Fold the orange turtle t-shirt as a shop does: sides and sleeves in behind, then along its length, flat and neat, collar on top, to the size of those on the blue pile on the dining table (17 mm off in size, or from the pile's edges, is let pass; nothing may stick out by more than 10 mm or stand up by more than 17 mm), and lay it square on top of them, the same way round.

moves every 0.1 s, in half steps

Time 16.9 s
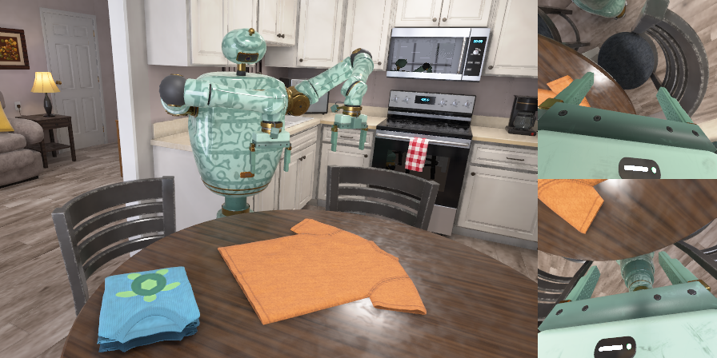C517 R503583535500600500405500468103e433520525 L576572584500600499592500538110e594492649

R484500470500522500495
R483498467500524500500
R480498464500526500495
R479498461500530500500
R478500459500532500493
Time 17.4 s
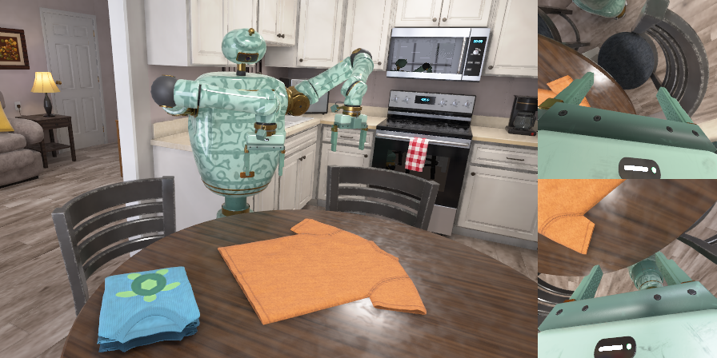C517 R499582527500600500401500489093e428521524 L576572584500600499592500538110e594492649

R477500456500532500500
R477498451500534500494
R475498451498536499500
R474498448498536499493
R474498448500538500500
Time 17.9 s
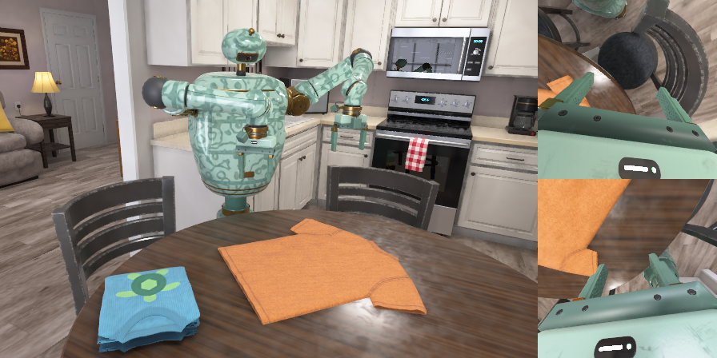C517 R492582513500600500403500524073e422522523 L576572584500600499592500538110e594492649

R474498448500538500493
R474498448499538502500
R474498448499538502494
R474498448500538500500
R474498448498538499494
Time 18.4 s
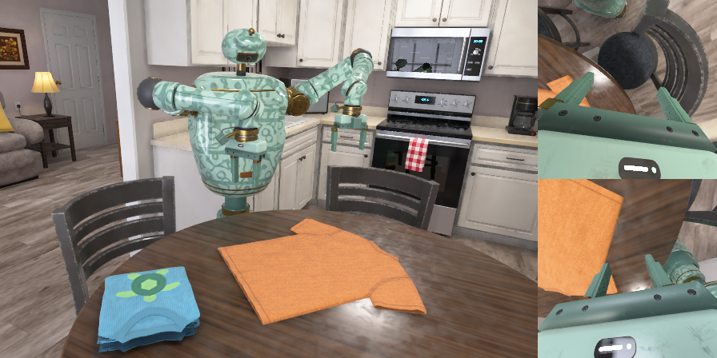C517 R485582499500600501417500556054e418522523 L576572584500600499592500538110e594492649

R475498451498536499500
R476498453500534500494
R477500456500532500500
R479498457500532500495
R480498459498530499500
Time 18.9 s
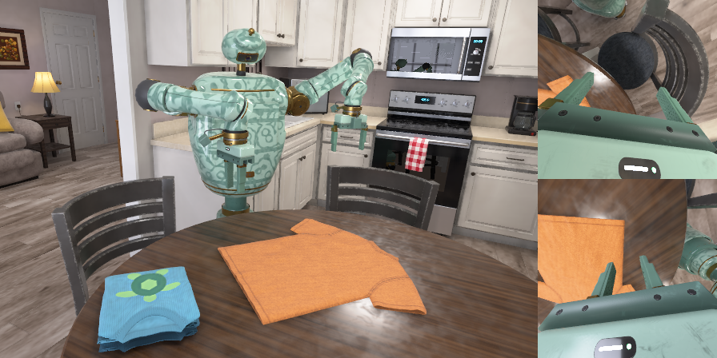C517 R480582488500600501435500576043e417524523 L576572584500600499592500538110e594492649

R481498462498528499496
R482498465499526502500
R483498467499524502497
R485498472498520499500
R488498478498516499500
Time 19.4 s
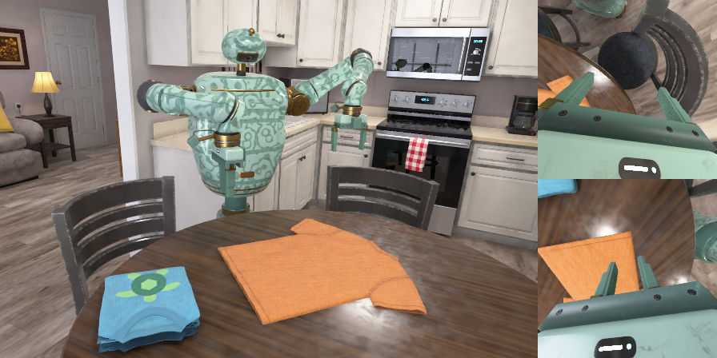C517 R475582479500600500456500590036e418524523 L577572584500600499592500538110e594492649

R493498486500510500500
hold
hold
hold
hold
hold
